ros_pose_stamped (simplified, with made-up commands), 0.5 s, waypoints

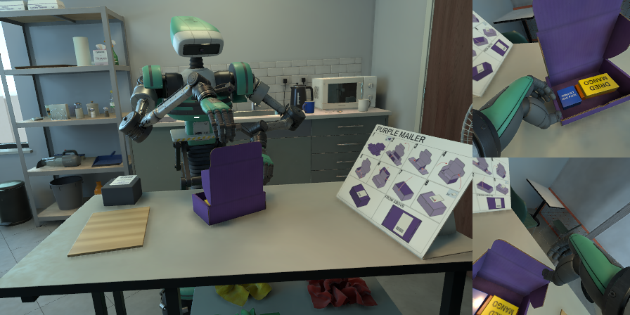R 604 -8 275, 22 5 -97, 95 24 22, 30, tips 15 24 124, 21 70 126, 4 70 126, -12 70 122, -27 72 109. L 467 109 77, 8 -44 -90, -97 -26 4, 29, tips 18 -24 124, 22 -65 124, 4 -70 125, -12 -70 121, -27 -72 109. Base. Camera 1509 -209 456, -94 24 -25, 26 97 -5
right_pose: {position: {x: 0.6041, y: -0.0081, z: 0.2749}, orientation: {x: 0.612, y: 0.783, z: 0.088, w: 0.070}}
right_gripper: {position: 0.0302}
right_thumb: {thumb_x: 0.0147, thumb_y: 0.0243, thumb_z: 0.1244}
right_index: {index_x: 0.0206, index_y: 0.0695, index_z: 0.1257}
right_middle: {middle_x: 0.0038, middle_y: 0.0695, middle_z: 0.1258}
right_ring: {ring_x: -0.0123, ring_y: 0.0702, ring_z: 0.1217}
right_little: {little_x: -0.0272, little_y: 0.0721, little_z: 0.1089}
left_pose: {position: {x: 0.4671, y: 0.1093, z: 0.0771}, orientation: {x: 0.774, y: -0.591, z: 0.168, w: 0.153}}
left_gripper: {position: 0.0287}
left_thumb: {thumb_x: 0.0181, thumb_y: -0.0239, thumb_z: 0.1238}
left_index: {index_x: 0.0216, index_y: -0.0653, index_z: 0.1239}
left_middle: {middle_x: 0.0039, middle_y: -0.0699, middle_z: 0.1251}
left_ring: {ring_x: -0.0122, ring_y: -0.0703, ring_z: 0.1212}
left_little: {little_x: -0.0271, little_y: -0.0724, little_z: 0.1089}
base: {forward: 0.0000, left: 0.0000, turn_left: 0.000}

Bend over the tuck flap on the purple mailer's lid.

right_pose: {position: {x: 0.6093, y: -0.0081, z: 0.2549}, orientation: {x: 0.612, y: 0.783, z: 0.091, w: 0.068}}
right_gripper: {position: 0.0196}
right_thumb: {thumb_x: 0.0157, thumb_y: 0.0334, thumb_z: 0.1224}
right_index: {index_x: 0.0206, index_y: 0.0630, index_z: 0.1247}
right_middle: {middle_x: 0.0038, middle_y: 0.0661, middle_z: 0.1248}
right_ring: {ring_x: -0.0123, ring_y: 0.0629, ring_z: 0.1217}
right_little: {little_x: -0.0272, little_y: 0.0651, little_z: 0.1089}
left_pose: {position: {x: 0.4664, y: 0.1090, z: 0.0616}, orientation: {x: 0.778, y: -0.589, z: 0.157, w: 0.151}}
left_gripper: {position: 0.0248}
left_thumb: {thumb_x: 0.0150, thumb_y: -0.0289, thumb_z: 0.1237}
left_index: {index_x: 0.0205, index_y: -0.0673, index_z: 0.1249}
left_middle: {middle_x: 0.0040, middle_y: -0.0693, middle_z: 0.1250}
left_ring: {ring_x: -0.0122, ring_y: -0.0704, ring_z: 0.1212}
left_little: {little_x: -0.0274, little_y: -0.0723, little_z: 0.1089}
base: {forward: 0.0000, left: 0.0001, turn_left: 0.000}
